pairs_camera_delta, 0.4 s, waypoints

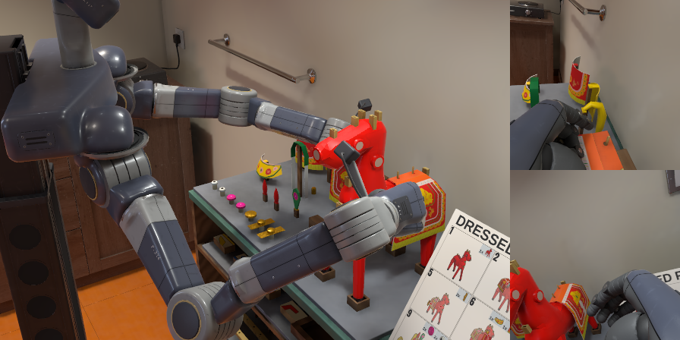R 207 52 1007, -13 9 99, 95 -26 15, 29, tips 15 25 124, 21 69 125, 4 69 125, -12 70 122, -28 72 109. L 263 -30 1548, 64 46 62, 50 36 -79, 62, tips 15 6 125, 15 -99 126, 6 -44 74, -10 -40 66, -21 -39 60. Base. Camera 832, -4 -90 -44

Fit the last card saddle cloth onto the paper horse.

R: position x=+0 y=+0 z=+0 grip=-1 thumb thumb_x=+0 thumb_y=+0 thumb_z=+0 index index_x=+0 index_y=+1 index_z=+0 middle middle_x=+0 middle_y=+0 middle_z=+0 ring ring_x=+0 ring_y=+0 ring_z=+0 little little_x=+0 little_y=+0 little_z=+0 | L: position x=+9 y=+6 z=+8 rotation rx=+0.0 ry=+0.1 rz=+0.0 grip=+1 thumb thumb_x=+0 thumb_y=+0 thumb_z=+0 index index_x=+0 index_y=-1 index_z=+0 middle middle_x=+0 middle_y=+0 middle_z=+1 ring ring_x=+0 ring_y=+0 ring_z=+0 little little_x=+0 little_y=+0 little_z=+0 | base forward=+0 left=+0 turn_left=+0.0
